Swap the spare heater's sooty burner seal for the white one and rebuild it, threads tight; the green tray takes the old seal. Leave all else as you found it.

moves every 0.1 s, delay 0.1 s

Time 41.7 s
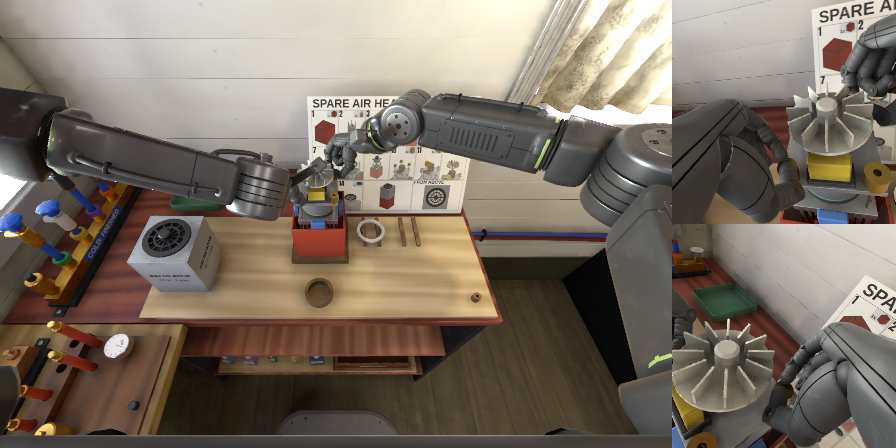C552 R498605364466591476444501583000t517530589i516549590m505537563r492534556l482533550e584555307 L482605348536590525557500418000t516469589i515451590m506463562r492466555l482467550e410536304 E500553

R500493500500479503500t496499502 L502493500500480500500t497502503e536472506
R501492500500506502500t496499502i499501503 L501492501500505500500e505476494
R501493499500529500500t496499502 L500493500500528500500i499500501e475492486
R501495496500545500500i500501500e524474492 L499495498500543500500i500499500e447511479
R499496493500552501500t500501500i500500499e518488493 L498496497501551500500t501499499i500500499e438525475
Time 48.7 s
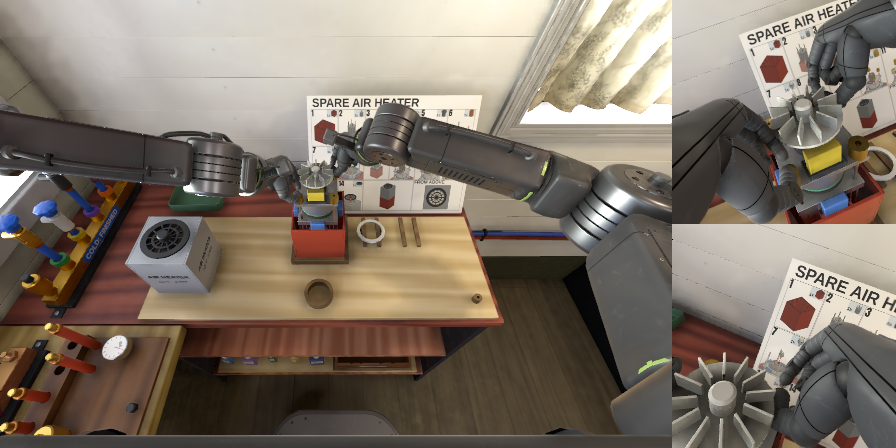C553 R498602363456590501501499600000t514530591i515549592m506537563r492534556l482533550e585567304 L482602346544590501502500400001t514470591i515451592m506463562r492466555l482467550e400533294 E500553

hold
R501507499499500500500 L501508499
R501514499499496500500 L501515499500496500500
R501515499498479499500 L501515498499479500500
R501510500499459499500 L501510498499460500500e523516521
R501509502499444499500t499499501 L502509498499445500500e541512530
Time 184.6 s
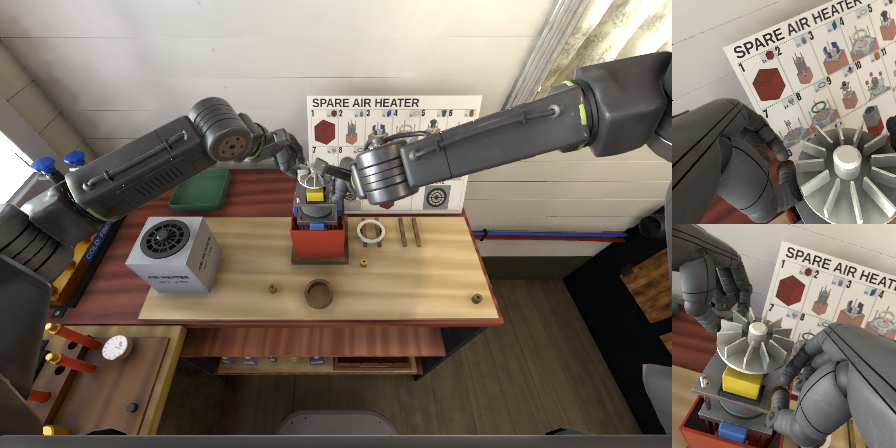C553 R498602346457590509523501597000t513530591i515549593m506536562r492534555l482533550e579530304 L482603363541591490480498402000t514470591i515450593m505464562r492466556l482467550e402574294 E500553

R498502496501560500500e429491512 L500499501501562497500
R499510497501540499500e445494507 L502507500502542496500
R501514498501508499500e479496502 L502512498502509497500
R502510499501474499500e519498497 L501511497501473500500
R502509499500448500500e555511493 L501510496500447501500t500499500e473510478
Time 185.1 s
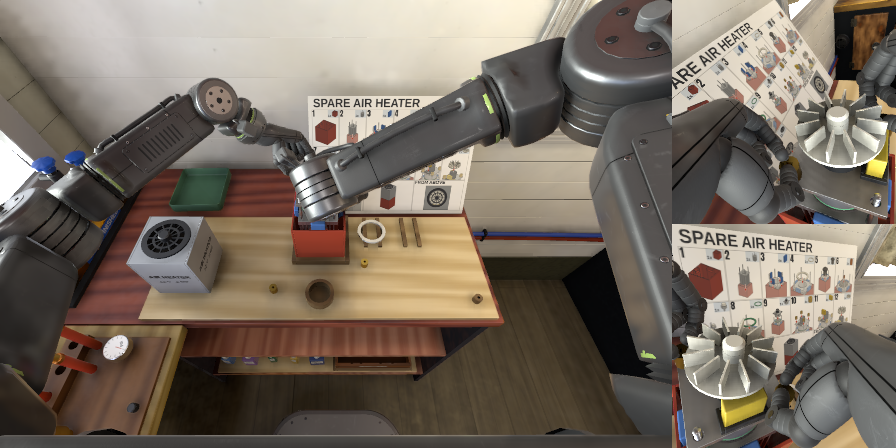C553 R498604347469590531571500570000t515530589i515549591m506536562r492534555l482533550e560529309 L482604363531590469430500429000t515470590i516451591m505464562r492466556l482467550e410573300 E500553

R502508500499433500500t499499502e574521488 L501510495500432501500t499500501e479517479
R502504501500437500500t498499502e566516485 L502505496501436499500t499500502i499500502
R502496500501457500500i499500503 L503496498502456498500
R502492500501488500500t497499502 L503492499501488498500i499501503
R501492498500524500500t496498502e485499505 L502493500500525499500t499500503
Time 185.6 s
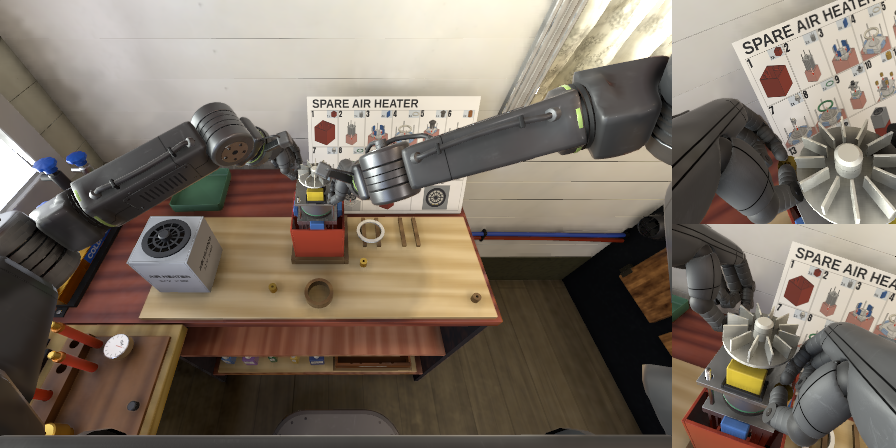C553 R498604347456590503507500600000t516531590i515548591m506536562r492534555l482533550e580531306 L481604364542591498497499400000t514470590i515451591m505464562r492466556l482467550e403577295 E500553

R500493497500551500500t498499501e460501514 L501494500500553499500
R499496495500566500500t500500499e436500518 L500495501500569499500t500500501
R498501495501562500500i500500499e427491513 L500498501501564497500t500500499i500500499
R498509497502542499500e442493508 L501506501502544496500
R500513498502511499500t501500500e474496502 L502512499502512497500
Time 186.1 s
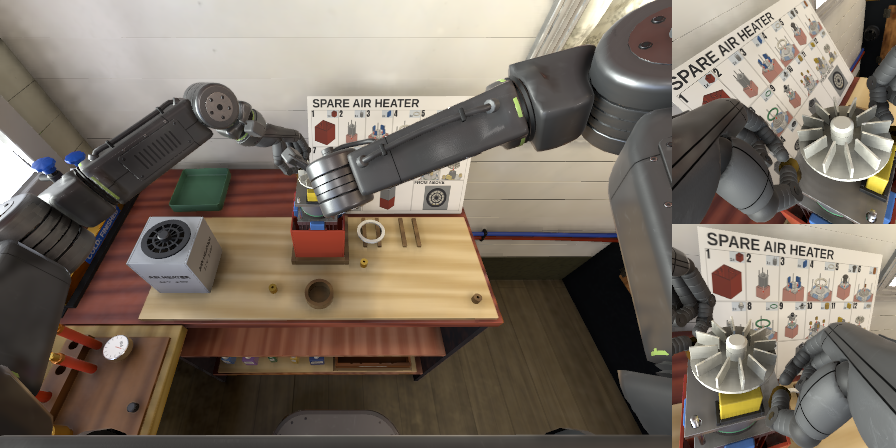C553 R498603346466590528567502574000t514530590i515549592m506536562r492534555l482533550e566530309 L482603363531590469434497425000t514470591i515451592m505464562r492466556l482467550e408574298 E500553

R502510499501477499500e515497497 L501511497502476500500
R503509499500451500500e552509493 L501510496500449501500e471506479
R502508501499436500500e572521489 L501510495500434501500e475507480
R502505501500436500500t498499502 L502506496500435499500
R502498501501454500500 L502498498501454498500t499501503i499500503
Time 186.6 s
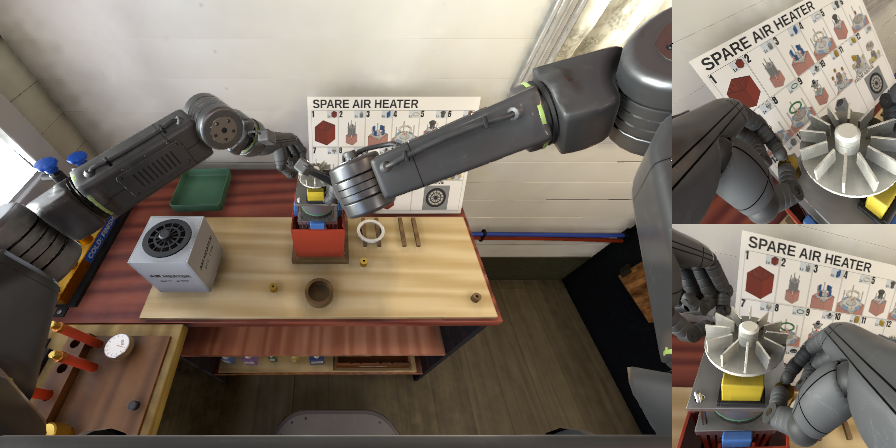C552 R498605348458590514532501595000t517531589i515549590m506536562r492534555l482533550e571530309 L481604364540591486471498404000t515469589i516451590m505464562r492466556l482467550e404575297 E500553

R502492500501482500500t497498502i500499503 L502493499501482498500
R501491499500518500500t496498502e489498503 L501493500500519499500
R500493498500546500500i499500503e464499512 L501494500500548500500t500502502
R499495496500564500500t499500500i499500500e440501518 L501495501500566499500
R498499495501564499500t501501499i500500499e426491514 L501497500501567497500
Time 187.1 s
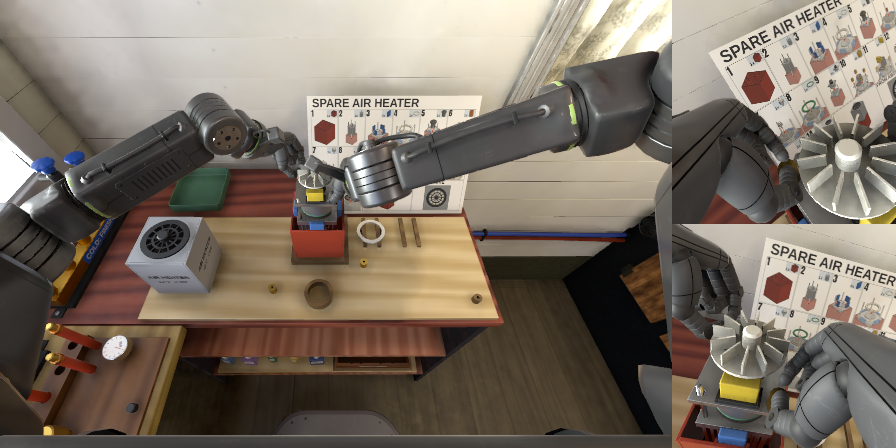C553 R498602347458590514534501594001t513529591i515549593m506536562r492534555l482533550e577531305 L482603362539591484468496405000t514470591i515451593m505464562r492466556l482467550e402574295 E500553

R498507496502546499500e438492509 L502504500502549496500i500500499
R500513497502519499500e466497504 L502511499502520497500t500499499
R502512499501484500500e507498498 L501511498502483499500
R503509499500456500500e545506494 L500510497501454501500
R502508500499438500500e570519489 L501510496500436501500e472505479
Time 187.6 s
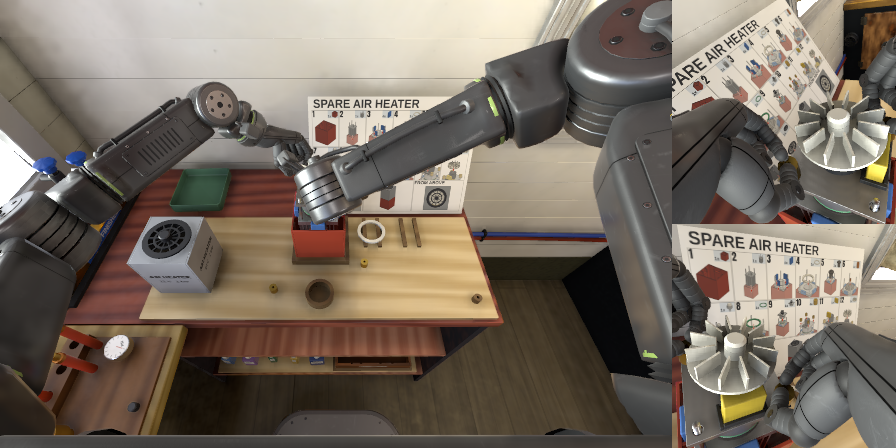C553 R498604347466589529565500576000t516531589i516549591m506536562r492534555l482533550e560528310 L482604363533590472436499423000t516470590i515451591m505464562r492466556l482467550e409574300 E500553

R502506501500434499500t498499502e569519486 L501508496500433500500e485510486
R502499501500450500500 L502500497501449498500e495509493
R502492500501474500500t497498502 L502493499502474498500t498501502i499500503
R501491499500509500500t496498502i499501503 L501492500501510499500
R500492498500539500500e471498510 L501493500500541499500t499501502
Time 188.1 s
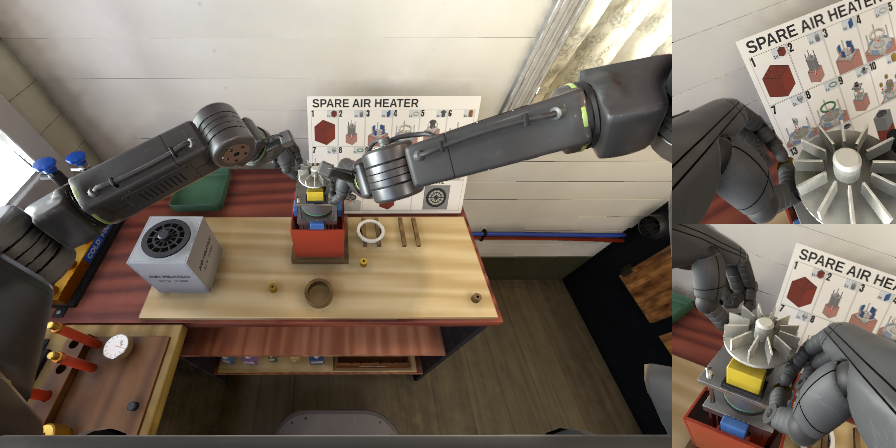C553 R498603347456590502506500600000t515530591i515548592m506536562r492534555l482533550e581531305 L482604363543590498498499400000t514470590i515451592m505464562r492466556l482467550e402575295 E500553

R499495496500559500500t499500500i500501500e442491515 L500494500500561499500i500500501
R498497495501566500500t501501499i500500499e423484513 L500495500501569498500t501500500i500500499
R498498496502552499500e433484507 L501495501502555496500
R499499497502532499500 L502496499502534496500
R501499498
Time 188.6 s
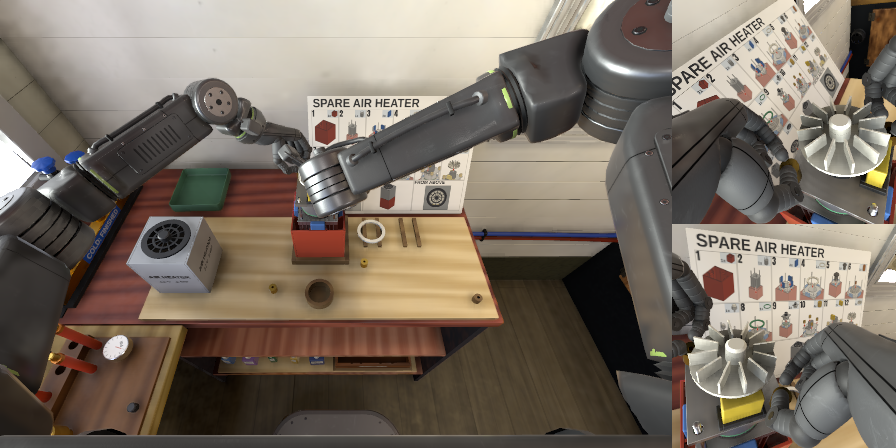C553 R498602346468590530570501571000t514530591i515549592m506536562r492534555l482533550e563527308 L482602363530590468430498429000t514470591i515451592m505464562r492466556l482467550e409572299 E500553

hold
hold
hold
hold
hold
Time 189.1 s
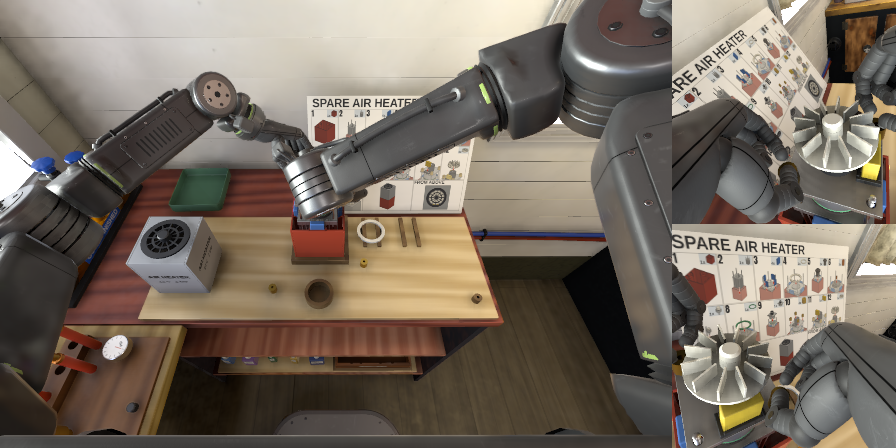C553 R498602346471590533575500566000t514530590i515549592m506536562r492534555l482533550e557526308 L482602362529590467425500434000t515470591i515451592m505464562r492466556l482467550e410572301 E500553

R501507499 L501508500500500501500
R502514499500496499500 L501514499500496501500
R502514500500478499500e518504500 L500514499500477501500e484502490
R502509500499456500500e548509496 L499510498500455501500e472498482
R502508501499440500500e571520492 L500509496500438501500e472506479
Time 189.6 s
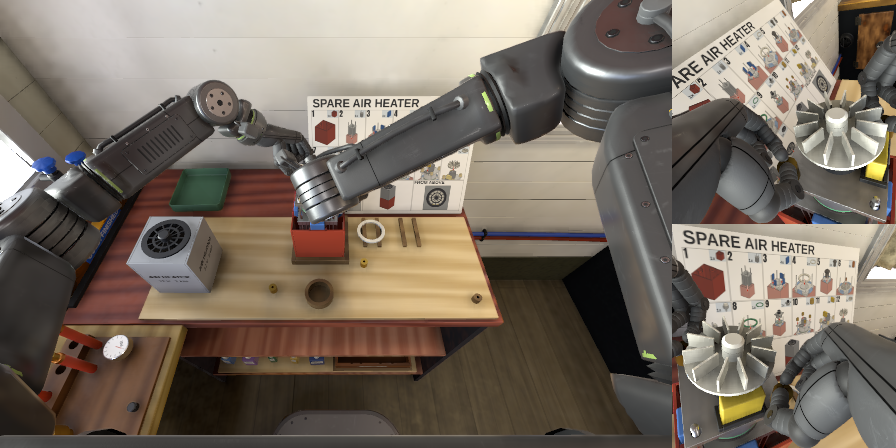C553 R498604347468590530567499574000t516530589i515549591m506536562r492534555l482533550e558527309 L482604363532590471434499425000t516469589i516452590m505464562r492466556l482467550e409573301 E500553

R502507502499433500500 L501508496500431500500t498502502e484513484
R502501501500446500500t498499502 L502501498501445498500i500499503
R502493501500468500500t497499502i500500503 L502493500i499500503
R501491499500503500500 L501492501500504498500t498503503i499499503
R500492498500535500500t496499502e478499508 L501493501500536499500i499499502
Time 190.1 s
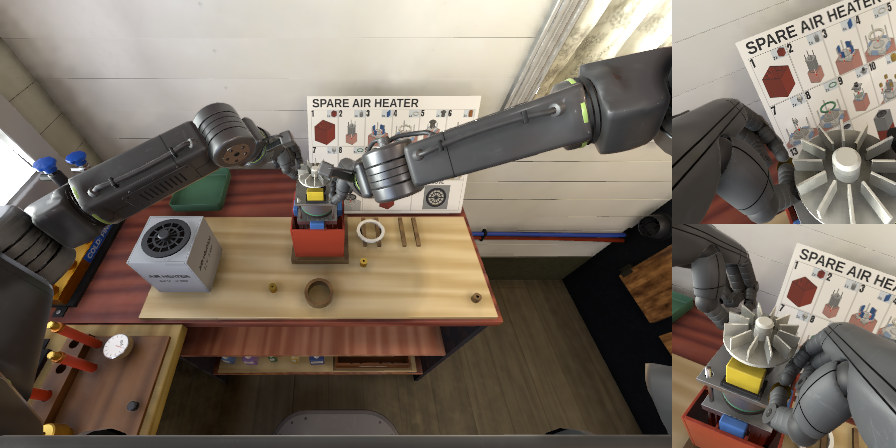C553 R498603347457590502505501600000t515530590i515549592m506536562r492534555l482533550e580529305 L482603364542591499498499400000t514470590i515452592m505464562r492466556l482467550e402575295 E500553

R499494496501557500500t499500500e450498515 L500494500500559500500
R498497495501568500500t501500499i500500499e430496516 L500495500500570499500i500500499
R498503496502557499500e434497512 L500500501501559497500t501499500
R499512497e454503508 L502509500t501499499
R501513498501501499500e491502502 L502512499502501498500
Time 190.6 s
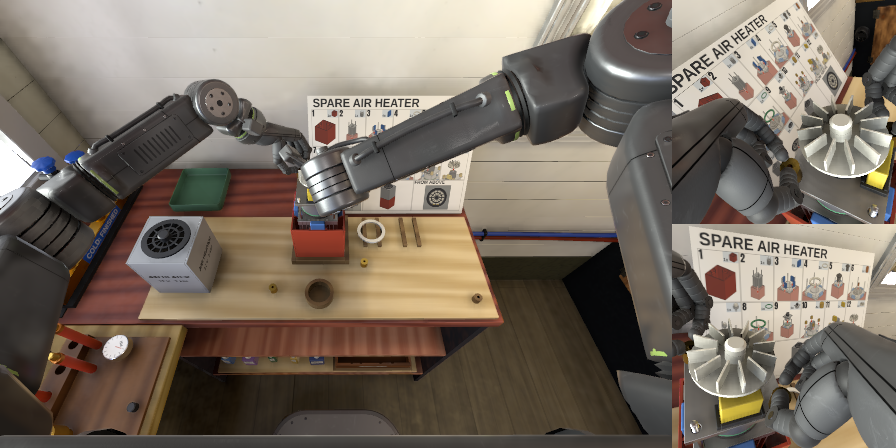C553 R498603347468590529569501572000t514530590i516549592m506536562r492534555l482533550e564528308 L482603363530590469431498428001t514471591i515451592m505464562r492466556l482467550e408572299 E500553

R503509499501468500500 L502510497501467500500
R503508499499444500500e563515492 L501509495500442501500e473511478
R502507500499432500500t498500502e574521487 L501509495500430500500e481517480
R503502500500441500500i499500502 L502502497501439499500
R503494500501462500500t497499503i499500503 L503494498502460498500t499502503i500500503
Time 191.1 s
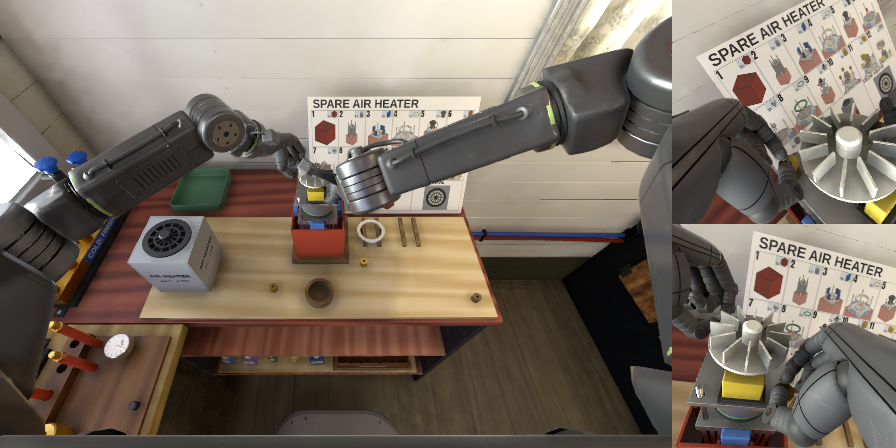C552 R498604347458590510525501597000t517531589i516549590m506536562r492534555l482533550e573530308 L481604364540591489477498403000t515469588i516451589m505464562r492466556l482467550e403575297 E500553

R502491499501496500500t496499502 L502491500501496498500i499499504
R501492498500530500500t496498502e480498507 L502492500500532499500t499502503
R499494497501555500500t498499500e454501516 L501494500500557499500
R498496496501568500500t501500499i500500499e430494517 L500495501501570499500t500499500i500500499
R498503496502559500500e429491512 L500500501502561497500
